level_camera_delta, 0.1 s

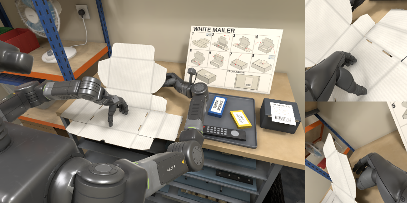R -18 519 810, -99 13 11, 11 -3 99, 15, tips 16 31 125, 21 61 126, 4 61 125, -12 61 122, -27 63 109. L -195 597 654, -5 99 -9, -52 -10 -85, 83, tips 15 3 125, 21 -96 125, 4 -95 125, -12 -97 122, -28 -97 106. Base. Camera 1470, -4 62 78, 100 7 0

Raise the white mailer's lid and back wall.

R510523520505517492501t500499500m500499500l500501500 L499510498496501502504t500500500i500500500m501491501r500500500l500499499
